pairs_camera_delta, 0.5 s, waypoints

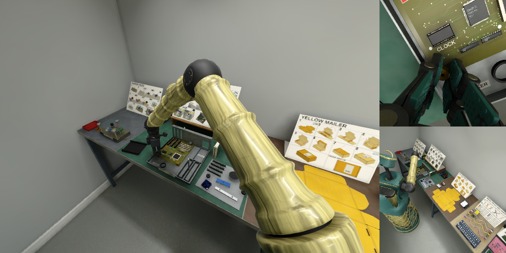R -219 175 941, -1 81 58, 30 55 -78, 12. Base. Head -10 35. Camera 728, 0 -82 -57

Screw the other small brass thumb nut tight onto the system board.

position x=+1 y=-1 z=+0 rotation rx=+0.0 ry=+0.8 rz=-0.1 grip=+15 | base forward=+0 left=+0 turn_left=+0.0 | head pan=+0.1 tilt=+0.0
